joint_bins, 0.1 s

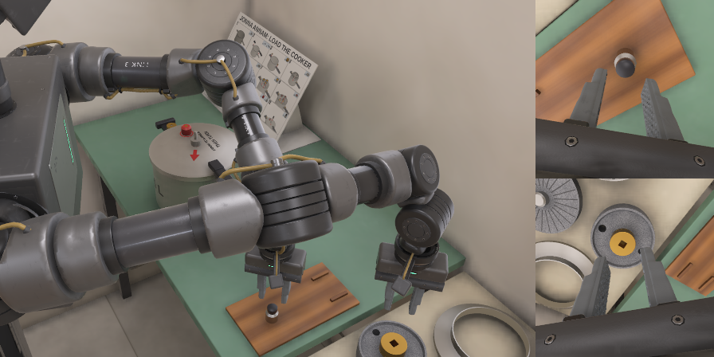R joints 106 7 -132 51 -67 37 70, 680 -220 198, 0 0 -100, -91 41 0, 32. L joints 99 -15 -121 79 -59 15 -110, 487 -68 87, 0 0 -100, -90 44 0, 36. Torso joints 742. Base. Camera 291 -803 988, 18 76 -62, 98 -20 3

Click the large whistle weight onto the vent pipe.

127 128 128 128 129 127 128 73 120 128 129 123 125 122 123 83 131 128 128 128
